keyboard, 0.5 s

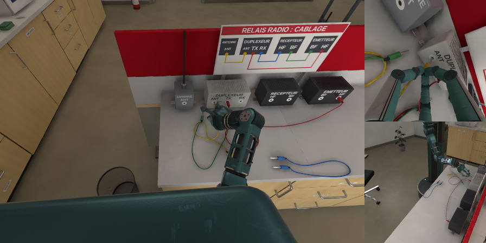R 158 598 528, -3 53 85, 86 -42 29, 3, tips 0 -11 152, 6 3 150, -9 5 152. Base. Head 86 52. Camera 653, 0 79 61, 100 0 0

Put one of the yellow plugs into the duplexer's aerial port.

> w8 x3
